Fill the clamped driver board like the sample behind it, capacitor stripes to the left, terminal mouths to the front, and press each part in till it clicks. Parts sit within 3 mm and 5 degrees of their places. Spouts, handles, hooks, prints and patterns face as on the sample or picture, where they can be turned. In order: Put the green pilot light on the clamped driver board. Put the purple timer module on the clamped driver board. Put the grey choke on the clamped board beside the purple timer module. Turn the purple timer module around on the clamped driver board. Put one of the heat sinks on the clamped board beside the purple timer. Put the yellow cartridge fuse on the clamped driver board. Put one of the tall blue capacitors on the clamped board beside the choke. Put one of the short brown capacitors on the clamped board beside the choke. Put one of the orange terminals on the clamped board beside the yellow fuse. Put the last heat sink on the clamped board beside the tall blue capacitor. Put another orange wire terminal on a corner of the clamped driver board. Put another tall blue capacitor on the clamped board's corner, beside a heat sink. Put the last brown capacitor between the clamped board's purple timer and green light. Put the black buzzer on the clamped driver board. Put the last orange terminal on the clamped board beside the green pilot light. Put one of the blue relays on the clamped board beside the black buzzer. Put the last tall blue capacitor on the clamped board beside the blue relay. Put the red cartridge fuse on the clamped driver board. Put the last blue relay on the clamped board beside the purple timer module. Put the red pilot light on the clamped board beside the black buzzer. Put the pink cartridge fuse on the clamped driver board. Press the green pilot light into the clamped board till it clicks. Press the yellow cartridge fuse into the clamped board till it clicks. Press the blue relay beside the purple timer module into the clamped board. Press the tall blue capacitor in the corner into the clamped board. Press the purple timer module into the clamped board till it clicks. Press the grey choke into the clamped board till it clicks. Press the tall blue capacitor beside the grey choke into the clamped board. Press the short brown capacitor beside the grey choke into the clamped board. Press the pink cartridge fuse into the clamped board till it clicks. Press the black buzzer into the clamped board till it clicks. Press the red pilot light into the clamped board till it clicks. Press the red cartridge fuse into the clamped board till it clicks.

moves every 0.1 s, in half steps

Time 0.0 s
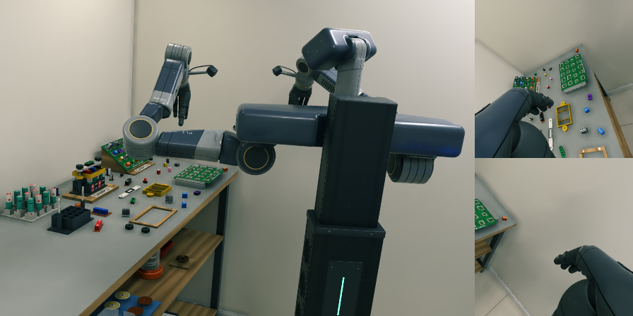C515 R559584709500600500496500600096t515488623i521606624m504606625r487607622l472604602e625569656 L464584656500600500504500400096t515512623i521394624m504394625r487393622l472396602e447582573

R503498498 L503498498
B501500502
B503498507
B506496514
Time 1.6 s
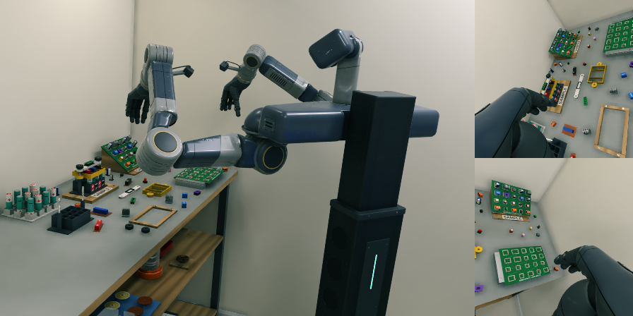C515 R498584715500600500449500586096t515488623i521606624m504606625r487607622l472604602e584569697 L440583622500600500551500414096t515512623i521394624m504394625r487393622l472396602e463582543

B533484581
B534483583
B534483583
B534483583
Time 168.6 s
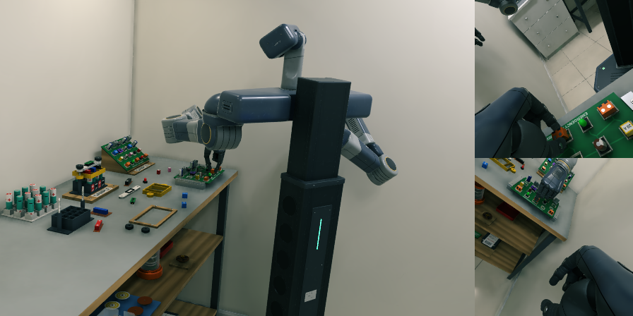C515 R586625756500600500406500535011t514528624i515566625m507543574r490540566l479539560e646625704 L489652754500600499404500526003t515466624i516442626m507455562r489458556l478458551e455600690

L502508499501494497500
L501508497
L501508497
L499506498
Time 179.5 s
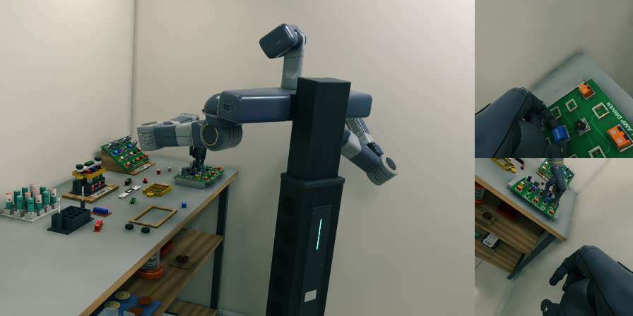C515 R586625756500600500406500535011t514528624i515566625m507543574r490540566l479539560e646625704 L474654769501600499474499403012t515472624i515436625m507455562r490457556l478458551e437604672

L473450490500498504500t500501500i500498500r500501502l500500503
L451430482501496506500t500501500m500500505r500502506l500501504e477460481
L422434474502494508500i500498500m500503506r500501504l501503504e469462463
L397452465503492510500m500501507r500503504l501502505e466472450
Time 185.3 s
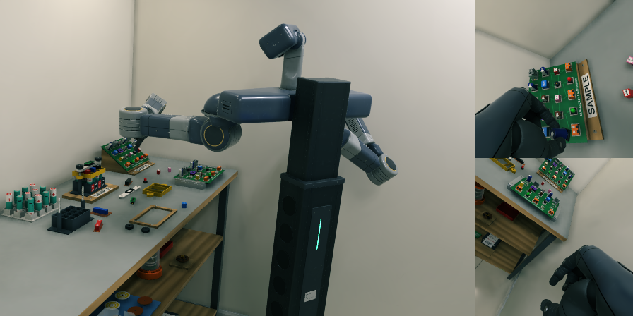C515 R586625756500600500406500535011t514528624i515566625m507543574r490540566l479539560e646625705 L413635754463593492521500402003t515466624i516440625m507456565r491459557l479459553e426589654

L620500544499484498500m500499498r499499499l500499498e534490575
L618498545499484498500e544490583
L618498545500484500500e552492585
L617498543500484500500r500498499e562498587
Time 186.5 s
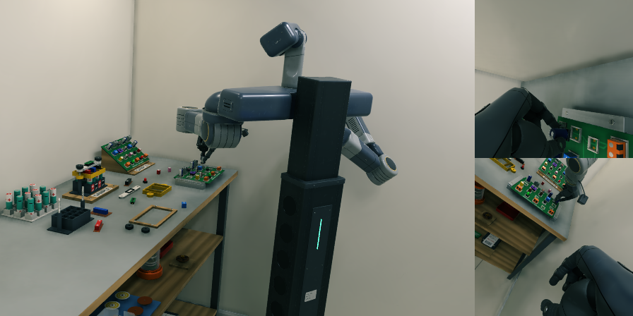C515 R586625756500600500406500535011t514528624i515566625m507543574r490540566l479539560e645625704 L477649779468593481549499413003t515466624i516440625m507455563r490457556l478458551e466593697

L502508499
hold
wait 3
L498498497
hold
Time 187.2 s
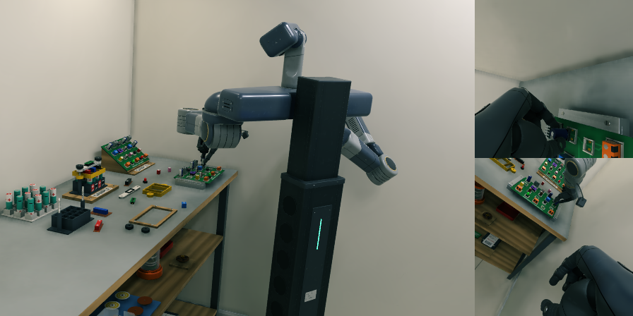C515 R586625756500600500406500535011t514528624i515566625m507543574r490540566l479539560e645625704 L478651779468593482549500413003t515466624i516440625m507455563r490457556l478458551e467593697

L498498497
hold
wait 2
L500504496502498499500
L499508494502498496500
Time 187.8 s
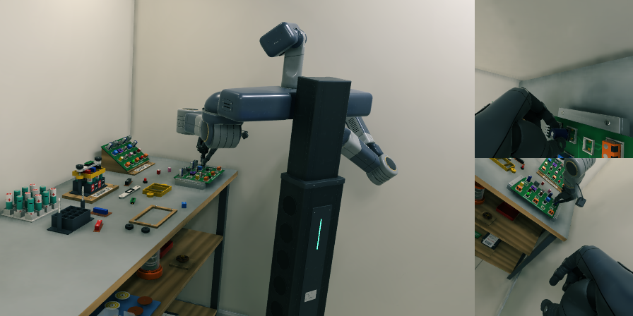C515 R586625756500600500406500535011t514528624i515566625m507543574r490540566l479539560e645625704 L477651779468593482549500413003t515466624i516440625m507455563r490457556l478458551e466594697

L500510496
L500510496
L501508497
L499506498
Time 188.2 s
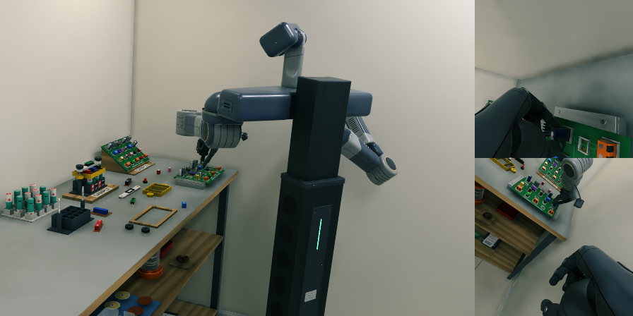C515 R586625756500600500406500535011t514528624i515566625m507543574r490540566l479539560e645625704 L478653779469594482549500413003t515466624i516440625m507455563r490457556l478458551e466595697

hold
hold
hold
L500508496t502483494i503516494r500500501
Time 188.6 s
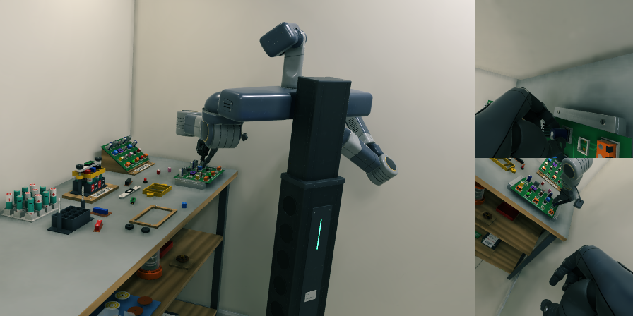C515 R586625756500600500406500535011t514528624i515566625m507543574r490540566l479539560e645625704 L477654779469594482549500413003t515466624i516440625m507455563r490457556l478458551e466595697

L500516496t503476490i504523490
L500520496i504524490
L501522497r500500499
L495520499t506478491
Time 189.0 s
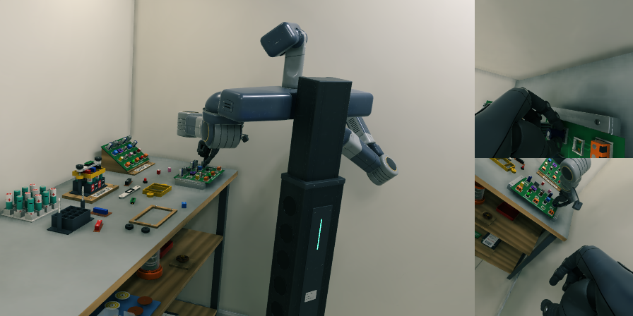C515 R586625756500600500406500535011t514528624i515566625m507543574r490540566l479539560e645625704 L479655779469594483549501413000t511463623i522444624m507455563r490457556l478458551e467596697

Lt510478491
L493518495t507477491i498519491
hold
L490518494
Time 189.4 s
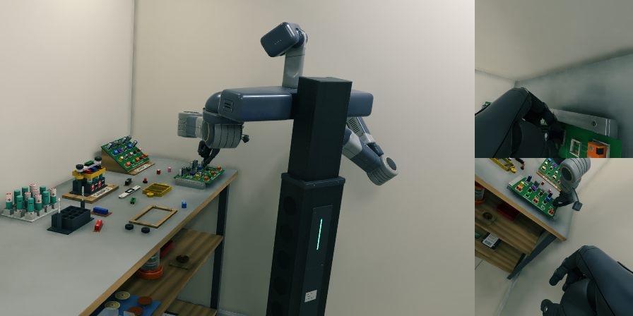C515 R586625756500600500406500535011t514528624i515566625m507543574r490540566l479539560e646625704 L479655780469594484549501413000t507464623i518444624m507455563r490457556l478458551e467597697

hold
hold
L486506492t509482494i502515493
L486498492t503494498i501505498
L486496492t500501500i500499500
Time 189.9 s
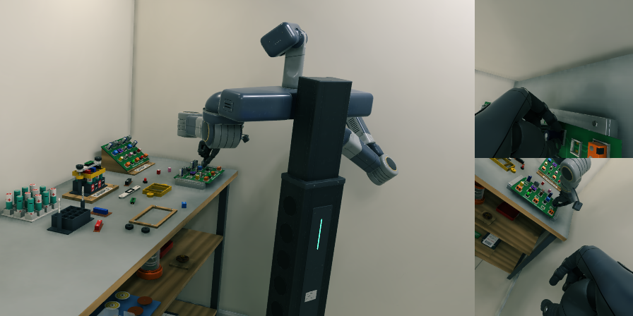C515 R586625756500600500406500535011t514528624i515566625m507543574r490540566l479539560e646625704 L479655779470594483549500413000t508464623i518444624m507455563r490457556l478458551e467596697

Lt499502500i499498500
Lt499503500i499497500
L489496493t499504500i499497500
L494488494t503506500i498495500m500501505r500502504l500502504
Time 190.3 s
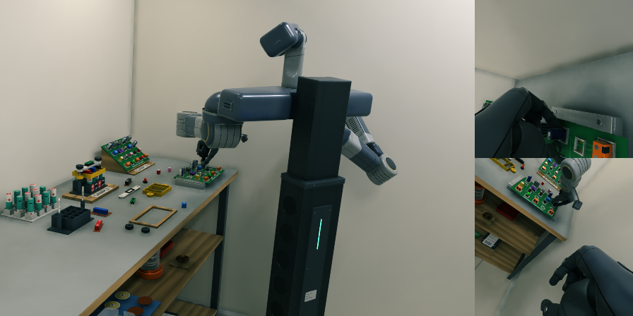C515 R586625756500600500406500535011t514528624i515566625m507543574r490540566l479539560e645625704 L477655779470594482549500413006t507468623i517438625m507455563r490457556l478458551e466596697

L498474497t505505501i497494500m500500506r500501504l500501503
L495456496502504499500t506503501i498494501m499500506r500502507l501502506
L483448491502510496500i499499501m499500506e463472484
L455464482504522491500m500501504r500500503l500500503e425480458
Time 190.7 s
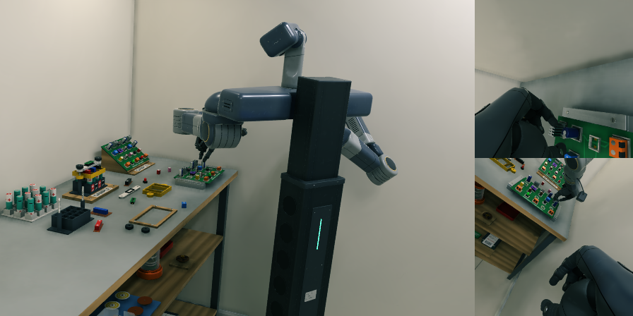C515 R586625756500600500406500535011t514528624i515566625m507543574r490540566l479539560e645625704 L476647778470594484546500411014t513473624i515432626m506456571r490459563l479461557e462592695

L426484472505536485500t501500500m500500503r500500502l500500502
L398496460506550478500m500500502r500500502l500500502
L382498453506556474500t501500500e387530378
L385498453504554475500e417522389
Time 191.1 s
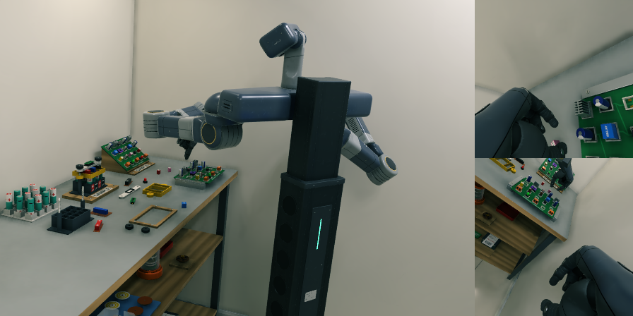C515 R586625756500600500406500535011t514528624i515566625m507543574r490540566l479539560e646625704 L456645771481598496514499401013t514473624i515434626m506457574r490459565l478461559e438595674

L395496459500550477500e450518418
L405500467500546479500e475526450
L417508472498542480500e493528476
L441526479498534485500
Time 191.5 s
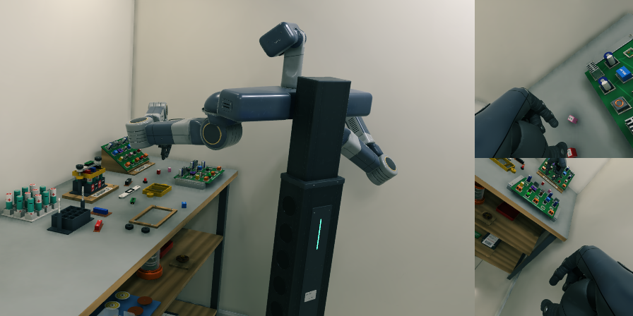C515 R586625756500600500406500535011t514528624i515566625m507543574r490540566l479539560e645625704 L436646764497600500480499402013t515473624i515434626m506457574r490459565l478461559e431600662

L470546488500520493500
L492550493499510498500
L498538497
L501520497
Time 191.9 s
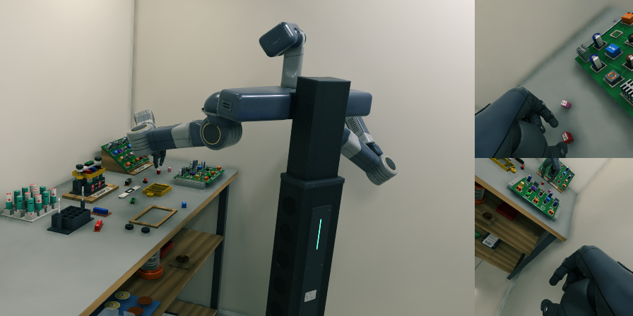C515 R586625756500600500406500535011t514528624i515566625m507543574r490540566l479539560e645625704 L432655763500600500470500405013t515473624i515434626m506457574r490459565l478461559e433606662

hold
hold
hold
L499504498
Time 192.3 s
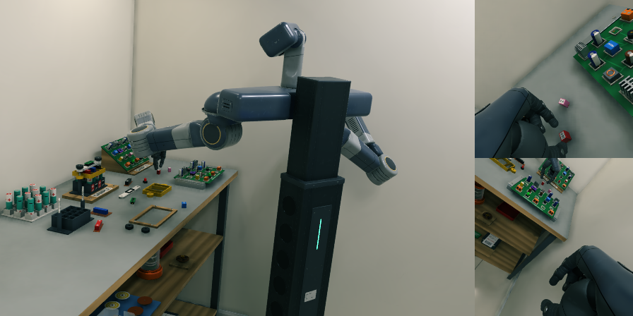C515 R586625756500600500406500535011t514528624i515566625m507543574r490540566l479539560e645625704 L432656762500600500470500405013t515473624i515434626m506457574r490459565l478461559e433606662

L499510498
L502514499
L502514499
L501510497
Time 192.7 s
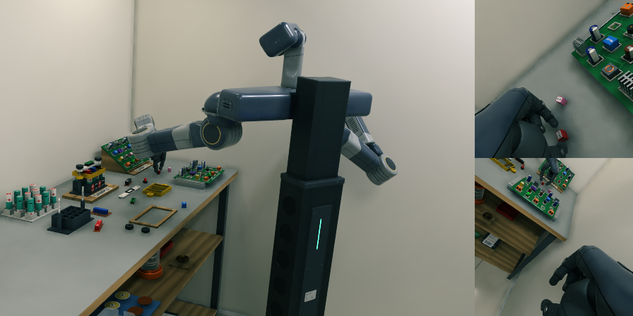C515 R586625756500600500406500535011t514528624i515566625m507543574r490540566l479539560e645625704 L432660763500600500470500405013t515473624i515434626m506457574r490459565l478461559e433608662

L501506497503500501500
hold
L501500497500500500500
hold
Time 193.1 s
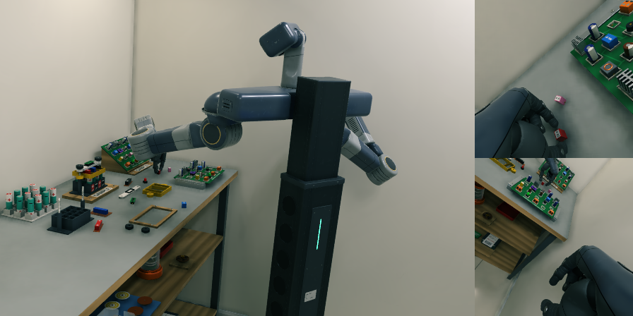C515 R586625756500600500406500535011t514528624i515566625m507543574r490540566l479539560e645625704 L432660763500600500470500405013t515473624i515434626m506457574r490459565l478461559e433609662

hold
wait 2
L499500498t500496500i500506500
hold
L501500497t500496500i501507499
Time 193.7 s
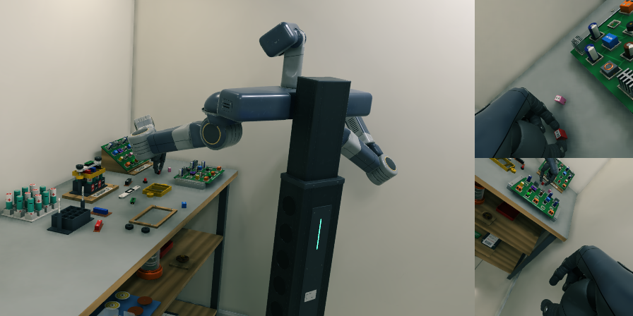C515 R586625756500600500406500535011t514528624i515566625m507543574r490540566l479539560e645625704 L432660763500600500470500405007t515470624i515439626m506457574r490459565l478461559e434609662

Lt500496500i501507499
Li501506500
Lt500499500i500502500
L501492497t500497499i500503499
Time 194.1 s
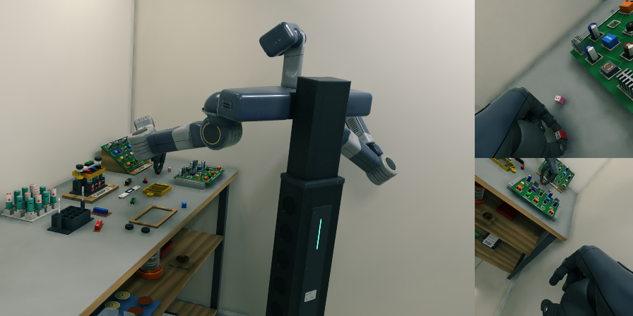C515 R586625756500600500406500535011t514528624i515566625m507543574r490540566l479539560e645625704 L432660763500600500470500405004t515469624i516443626m506457574r490459565l478461559e433609662

L506484499t501492498i501506497m500500497r500500498l501500498
L523462503t501489497i501509496r500500497e495480503
L546444508t501490497m500500497l501500497e492468507
L578434515500498500500t501489497i502510497m500500497r500500497e497464515
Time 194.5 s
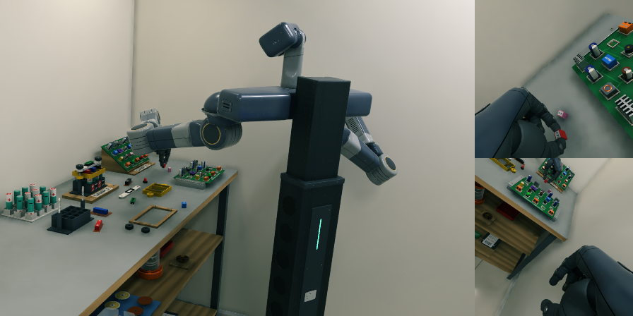C515 R586625756500600500406500535011t514528624i515566625m507543574r490540566l479539560e645625704 L439651764500600500470500405002t515467624i516443625m506456571r490459563l479461557e432605662

L605434522t501490497m500500497r500500497l501500498e506466526
L622448526500498500500m500500497l500500498e515470538
L627466528m500500497r500500497l500500498e524472549
L627486528499498498500e531482549
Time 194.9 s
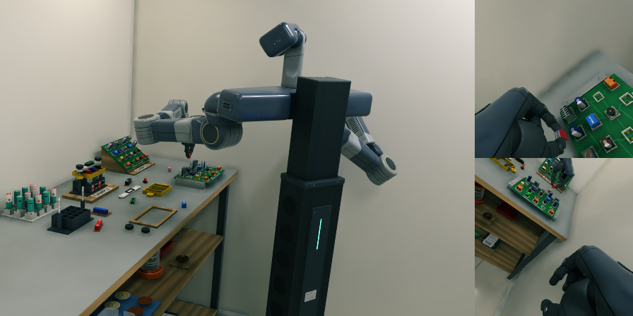C515 R586625756500600500406500535011t514528624i515566625m507543574r490540566l479539560e645625704 L465642771500600500471500404002t515467624i517443625m506456567r491460559l479461554e435598670

L620504523499496498500m500500497r500499497l500499498e536492551
L596528518e535508540
L568546514m500500497r499499498l500499498e531520530
L538542506e519516517
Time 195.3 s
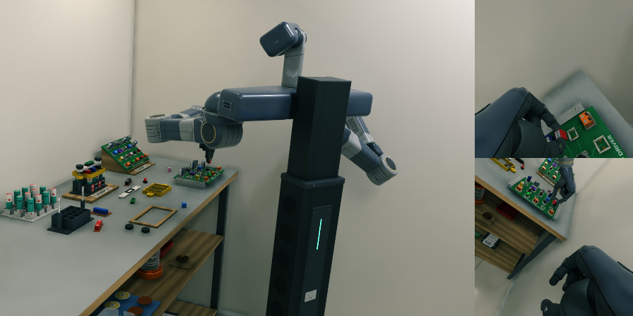C515 R586625756500600500406500535011t514528624i515566625m507543574r490540566l479539560e645625704 L484649775500600499473499404002t515467624i517443625m507456564r490459557l479460552e442599679

L516528500e508510507
L503512498t502490497m500499499r500498499l500499499e503508501
Le502506499
hold
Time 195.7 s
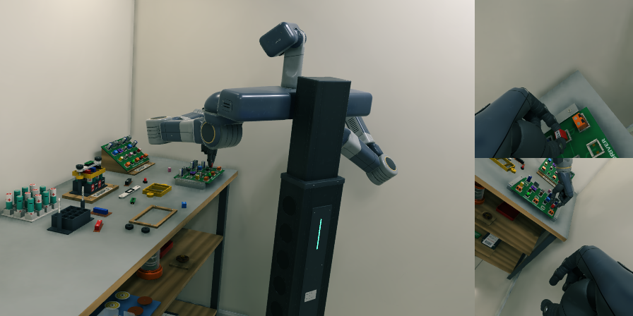C515 R586625756500600500406500535011t514528624i515566625m507543574r490540566l479539560e645625704 L485651775500600499473500404002t515467624i517443625m507455563r490457556l478459551e443600680

hold
L497502499503494501500
L497504502503490501500
L498504501501490502500
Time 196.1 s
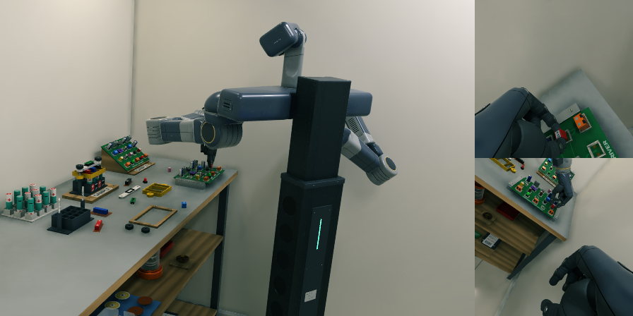C515 R586625756500600500406500535011t514528624i515566625m507543574r490540566l479539560e645625704 L485652776500600500478500403002t515467624i517443625m507455563r490457556l478458551e443600680

L499504498
L499504498
L499506498502498499500
L499508498
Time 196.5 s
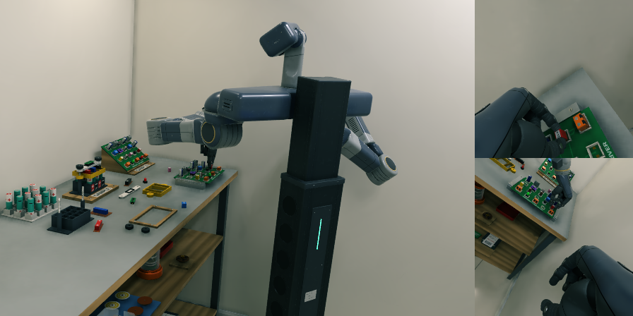C515 R586625756500600500406500535011t514528624i515566625m507543574r490540566l479539560e645625704 L485654776500600501480501402002t516467624i517443625m507455563r490457556l478458551e444601680

L498506497500500500500
L498502497
hold
hold
hold
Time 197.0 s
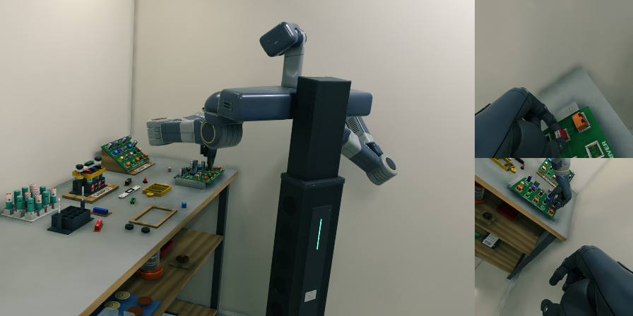C515 R586625756500600500406500535011t514528624i515566625m507543574r490540566l479539560e645625704 L485654776500600501479501402002t516466624i517443625m507455563r490457556l478458551e444601680

hold
Re487514514
Re475528521
R499498498t501497501i500502501e474528522 Lt501493498i501508497
R498490497e486510520 Lt500497499i500503499
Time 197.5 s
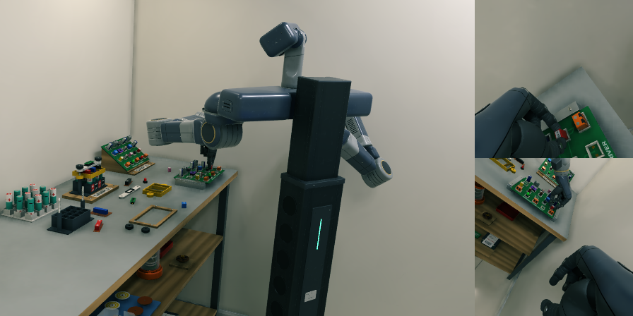C515 R586625756499600500406499535012t515527624i515566625m507543574r490540566l479539560e641629707 L485654776500600501479501402003t516467624i517443625m507455563r490457556l478458551e444601680

R493478495 Lt500501500i500499500
R475454489500506500500 L501498497t500502500i500498500
R453434483500512500500 Lt500503500i500497500
R422438474500516500500 Lt500504500i499496500
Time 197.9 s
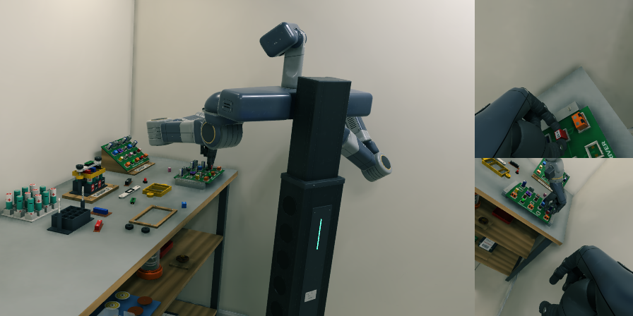C515 R581616754500600500408500539015t515525625i516568626m507543574r490540566l479539560e643623714 L485654776499600501480500402006t515469624i517441625m507455563r490457556l478458551e444601680

R397456465500522500500e500428576 Li499494500m500500502r500501502l500501501
R381476458500524500500e487422586 L498490497t500501500m500501507r500502506l501502505
R378490453500526500500e468414600 L496476493i499497500m500501505r500502504l500501504
R379498450501526502500e442404610 L486448480m500502505r500503504l500500504
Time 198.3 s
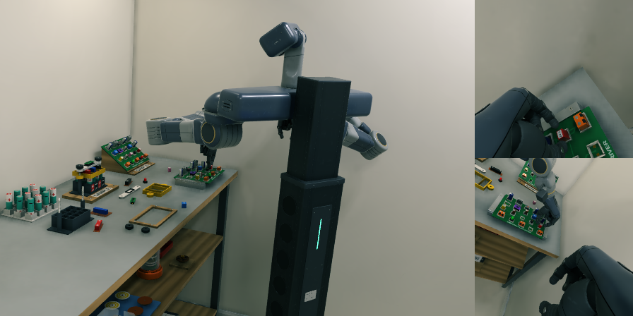C515 R556610746501600500416501554015t515525625i516568626m507543574r490540566l479539560e640605734 L485652775499600501479500402011t515472624i516435625m507456568r490459560l478460555e443600680

R380500449499526503500e411388614 L473420462500498500500m500502504r500502504l500501504
R382498444499526503500 L456404436500496500500l501501504e451456448
R386498439501526502500 L440402412500494500500m500500502e441452426
R396498436501526502500e321404570 L431418401m500499502r500499501e444464412
